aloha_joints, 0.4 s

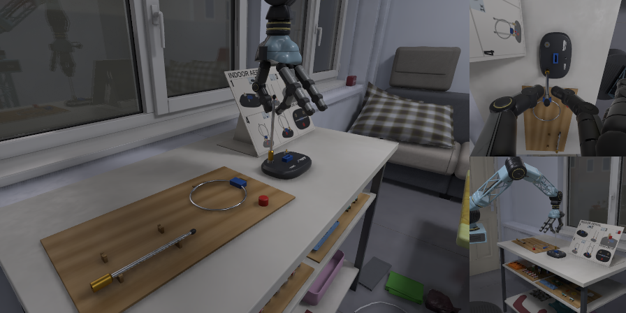R joints 46 50 63 101 -51 63 -157, 724 -37 194, 0 -1 -100, -97 -23 0, 12, tips 0 -19 175, 30 124 157, 0 16 178, -30 124 157. Torso joints 473. Camera 152 457 352, 78 -50 -38, -54 -84 0
[0.796, 0.870, 1.108, 1.771, -0.889, 1.092, -2.745, 0.08, 0.000, -0.019, 0.175, 0.030, 0.124, 0.157, 0.000, 0.016, 0.178, -0.030, 0.124, 0.157, 0.473]

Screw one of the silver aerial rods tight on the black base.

[0.793, 0.872, 1.105, 1.769, -0.890, 1.091, -2.743, 0.04, 0.000, -0.016, 0.175, 0.030, 0.124, 0.158, 0.000, 0.012, 0.178, -0.030, 0.124, 0.157, 0.473]
